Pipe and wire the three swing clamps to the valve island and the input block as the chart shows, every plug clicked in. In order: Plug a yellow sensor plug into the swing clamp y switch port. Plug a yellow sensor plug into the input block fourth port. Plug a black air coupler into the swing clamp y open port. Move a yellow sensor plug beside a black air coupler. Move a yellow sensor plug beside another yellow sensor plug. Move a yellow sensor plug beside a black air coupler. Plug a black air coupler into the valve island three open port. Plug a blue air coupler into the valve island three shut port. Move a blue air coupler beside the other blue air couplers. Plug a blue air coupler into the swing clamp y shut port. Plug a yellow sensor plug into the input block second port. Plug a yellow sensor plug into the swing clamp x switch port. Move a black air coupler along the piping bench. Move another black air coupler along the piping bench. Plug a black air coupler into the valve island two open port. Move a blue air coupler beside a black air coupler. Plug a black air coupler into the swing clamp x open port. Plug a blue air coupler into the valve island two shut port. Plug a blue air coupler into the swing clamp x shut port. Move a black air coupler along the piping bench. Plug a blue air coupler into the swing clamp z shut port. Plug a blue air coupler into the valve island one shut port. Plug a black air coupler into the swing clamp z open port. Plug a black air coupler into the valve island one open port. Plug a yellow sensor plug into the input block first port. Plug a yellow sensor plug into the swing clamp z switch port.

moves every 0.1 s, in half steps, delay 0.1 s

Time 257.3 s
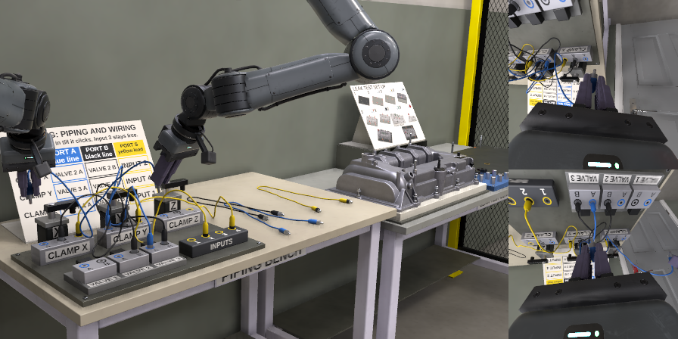C513 R446584569452583529447498415012e556513551 L387584545481584551408503460012e401516429

R435532447510486518500 L481528600519526509500
R451536459509490514500 L483532585517522507500
R468542472506494511500 L487540565514516504500
R482546483502496506500 L494546542509510503500
R491550490501498502500 L497552524505506503500
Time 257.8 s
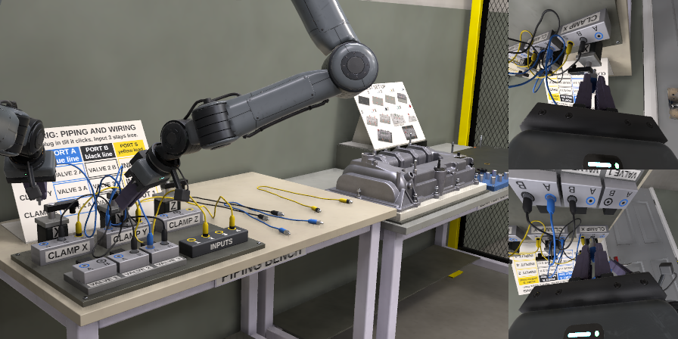C513 R430594556437572530456499410012e545520546 L382593569488573568402502481012e396524447

R496556495 L499558509
R498556501 L499560503
R500548500 L498554501
R500534500 L500540500
R502518499 L501522497
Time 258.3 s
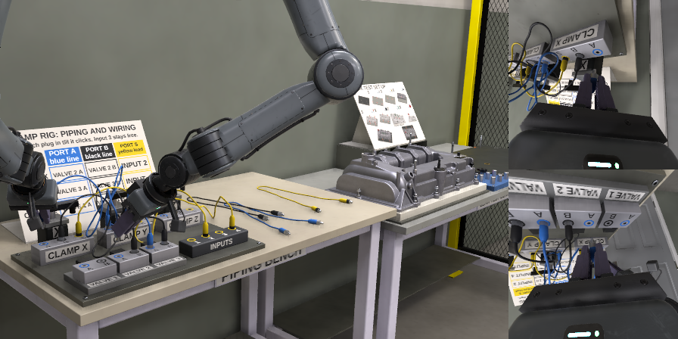C513 R429608555436571530457499410012e538523546 L381609573489571570401501484012e398527455

R502506499
L500500500
hold
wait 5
R501500502
hold
